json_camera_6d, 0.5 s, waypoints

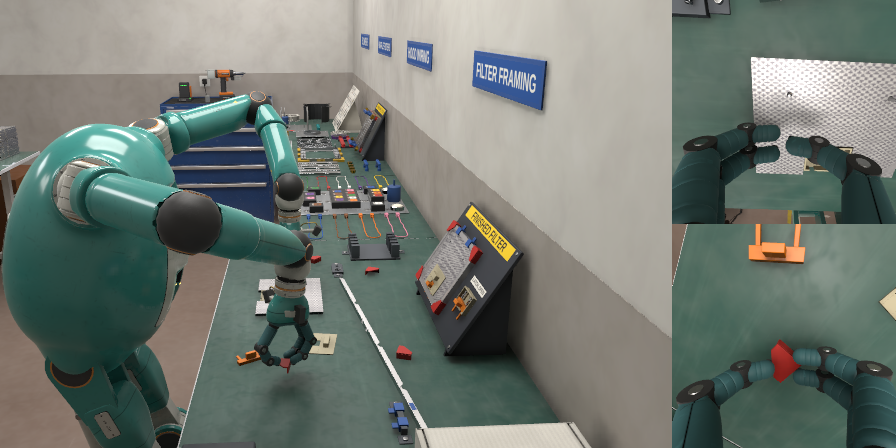R -103 274 1242, -10 97 22, 76 -7 64, 17, tips 0 -18 129, 12 17 130, -12 16 131. L -122 129 1684, -1 95 30, 6 30 -95, 4, tips 0 10 128, 12 -12 130, -12 -11 130. Base. Camera 676, 0 -95 -30
{"right": {"position": [-0.103, 0.274, 1.242], "rotation": [-0.641, -0.233, 0.731, 0.761, -0.071, 0.645], "gripper": 0.017, "thumb": [0.000, -0.018, 0.129], "index": [0.012, 0.017, 0.130], "middle": [-0.012, 0.016, 0.131]}, "left": {"position": [-0.122, 0.129, 1.684], "rotation": [0.998, -0.005, 0.057, 0.056, 0.303, -0.951], "gripper": 0.004, "thumb": [0.000, 0.010, 0.128], "index": [0.012, -0.012, 0.130], "middle": [-0.012, -0.011, 0.130]}, "base": [0.000, 0.000, 0.000]}

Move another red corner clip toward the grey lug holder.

{"right": {"position": [-0.092, 0.276, 1.231], "rotation": [0.144, -0.308, 0.941, 0.981, 0.166, -0.095], "gripper": 0.002, "thumb": [0.000, -0.011, 0.126], "index": [0.012, 0.012, 0.128], "middle": [-0.012, 0.011, 0.128]}, "left": {"position": [-0.041, 0.101, 1.755], "rotation": [0.998, -0.015, 0.060, 0.062, 0.307, -0.950], "gripper": 0.005, "thumb": [0.000, 0.011, 0.129], "index": [0.012, -0.011, 0.131], "middle": [-0.012, -0.010, 0.131]}, "base": [0.000, 0.000, 0.000]}
